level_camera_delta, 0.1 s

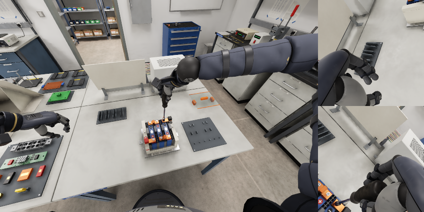R 29 372 394, 1 100 0, -46 0 89, 23, tips 15 27 124, 24 63 125, 6 65 125, -10 43 56, -22 42 51. L -417 432 241, 0 100 -1, -53 -1 -85, 19, tips 15 -30 124, 24 -64 125, 7 -64 125, -10 -40 66, -22 -39 60. Base. Camera 675, 0 74 67, 100 0 0

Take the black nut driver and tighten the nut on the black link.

R499500501500550500486t502517496i499493498m500492497r500500500l501499500 L500500500500500500501t500500500i500500499m500501500r500500500l500500500 B500500500
